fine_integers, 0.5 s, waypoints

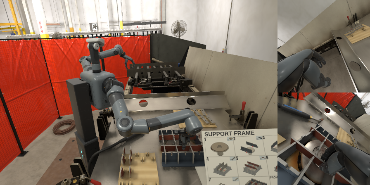R 270 -615 72, -8 -4 -100, 62 78 -9, 3, tips 16 36 124, 24 56 124, 6 56 124, -14 43 56. L 515 240 425, 0 -1 -100, -92 39 0, 45, tips 17 -16 123, 26 -78 125, 6 -77 125, -15 -78 121. Base. Camera -402 -1074 714, 58 75 -34, 78 -63 -5
26975,-61516,7226,-10214,-29004,1062,350,1649,3614,12359,2435,5639,12415,560,5589,12399,-1358,4305,5643,51533,24018,42526,17392,-26110,94,4489,1720,-1617,12324,2636,-7779,12459,560,-7734,12478,-1538,-7806,12062,0,0,0

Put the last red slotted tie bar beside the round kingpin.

26918,-61508,7146,-10207,-28999,1063,1073,1643,3327,12309,2441,5960,12416,560,5961,12398,-1354,4210,5844,51519,24002,42547,17398,-26117,92,4486,1713,-1626,12324,2660,-7847,12459,560,-7749,12482,-1538,-7808,12039,16,-2,-3
